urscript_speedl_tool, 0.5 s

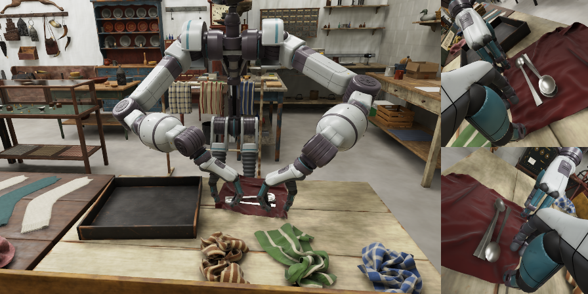R 9 564 931, 1 100 0, 96 0 -29, 40, tips 21 28 153, 30 88 155, 6 88 154. L 189 563 884, 0 100 0, 98 0 -18, 41, tips 21 -27 153, 29 -89 155, 6 -88 155. Base. Camera 1402, -1 36 93, 100 2 0

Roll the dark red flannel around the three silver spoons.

speedl(in_tool([-0.003, -0.001, 0.035, -0.03, 0.00, 0.00]), a=5) # right
rq_move(171) # right
set_thumb([0.000, 0.000, 0.000]) # right
set_index([0.000, 0.000, 0.000]) # right
set_middle([0.000, 0.000, 0.000]) # right
speedl(in_tool([0.001, -0.006, 0.037, 0.03, 0.00, 0.00]), a=5) # left
rq_move(168) # left
set_thumb([0.000, 0.000, 0.000]) # left
set_index([0.000, 0.000, 0.000]) # left
set_middle([0.000, 0.000, 0.000]) # left
set_base([0.000, 0.000, 0.000])
